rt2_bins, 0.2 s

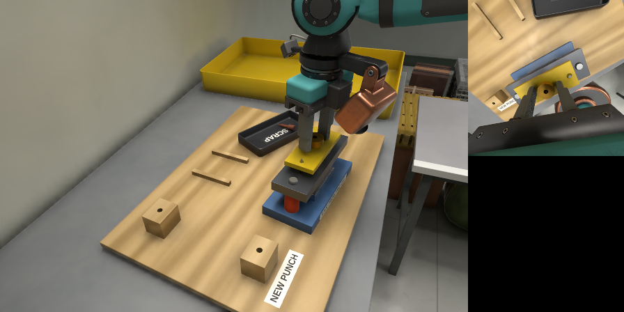R 675 74 144, 1 0 -100, -28 -96 0, 40. Camera 511 548 480, 46 -65 -60, -84 -54 -6

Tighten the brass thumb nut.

0 128 128 128 128 128 130 161
